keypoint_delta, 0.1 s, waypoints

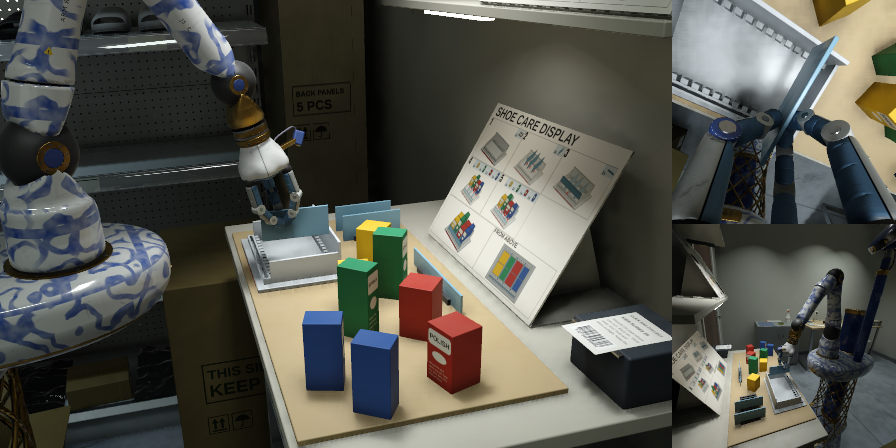R -111 408 1130, 25 97 7, 25 1 -97, 1, tips 0 -10 147, 6 4 146, -6 4 146. Base. Camera 1388, -1 35 94, 100 4 0

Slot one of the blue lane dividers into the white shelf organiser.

R498536500501500496499500504t500514492i488489491m512488491 B500500500
